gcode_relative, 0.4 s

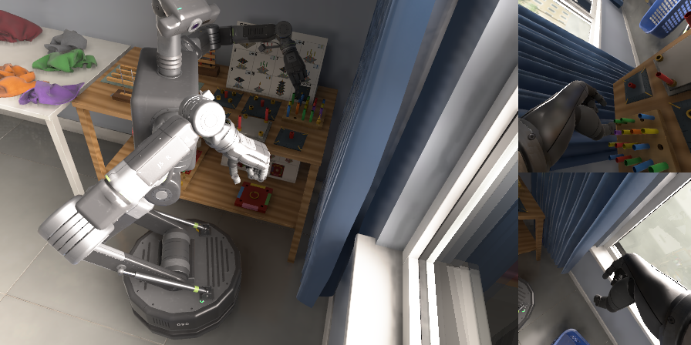R 206 -336 1129, 0 0 -100, 100 9 0, 23, tips 15 20 125, 15 73 125, 7 44 74, -10 40 66, -22 39 59. L 485 366 929, 36 -14 -92, 5 99 -13, 23, tips 15 -20 124, 15 -74 125, 6 -43 74, -10 -41 65, -21 -39 59. Base. Camera 105 -950 1757, 14 70 -70, 99 -12 8

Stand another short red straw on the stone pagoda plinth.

T1 G91 G1 X0.3 Y0.1 Z0.0
T2 G91 G1 X56.3 Y15.5 Z-13.4 A2.8 B11.0 C12.0 S23.5
